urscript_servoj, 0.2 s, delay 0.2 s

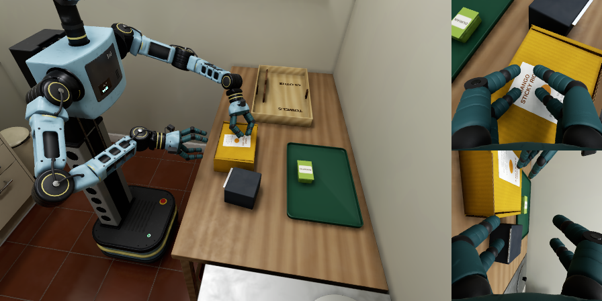R joints 31 58 -70 132 -26 -52 84, 492 -108 1003, 91 31 -26, 26 6 96, 67, tips 18 -42 131, 19 42 131, -19 42 131, -19 -42 131. L joints 60 26 -63 70 82 -51 56, 638 37 964, 35 -62 -71, -89 -46 -4, 15, tips 19 16 131, 19 -16 131, -19 -16 131, -19 20 132. Torso joints 751. Base. Camera 708 -824 1679, -12 72 -69, 98 17 0
servoj([0.5447, 1.0095, -1.2187, 2.3076, -0.4578, -0.9046, 1.4746]) # right
rq_move(101) # right
set_thumb([0.018, -0.042, 0.131]) # right
set_index([0.019, 0.042, 0.131]) # right
set_middle([-0.019, 0.042, 0.131]) # right
set_ring([-0.019, -0.042, 0.131]) # right
servoj([1.0492, 0.4577, -1.0916, 1.2182, 1.4331, -0.8988, 0.9738]) # left
rq_move(220) # left
set_thumb([0.019, 0.016, 0.131]) # left
set_index([0.019, -0.016, 0.131]) # left
set_middle([-0.019, -0.016, 0.131]) # left
set_ring([-0.019, 0.020, 0.132]) # left
set_torso([0.751])
set_base([0.000, 0.000, 0.0000])

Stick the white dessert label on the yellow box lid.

servoj([0.5066, 1.1964, -1.1736, 2.3447, -0.5167, -0.7962, 1.5884]) # right
rq_move(100) # right
set_middle([-0.019, 0.043, 0.131]) # right
servoj([1.0179, 0.4868, -1.1355, 1.2835, 1.3678, -0.8186, 1.0980]) # left
rq_move(221) # left
set_ring([-0.019, 0.017, 0.132]) # left
set_base([0.000, 0.000, -0.0001])
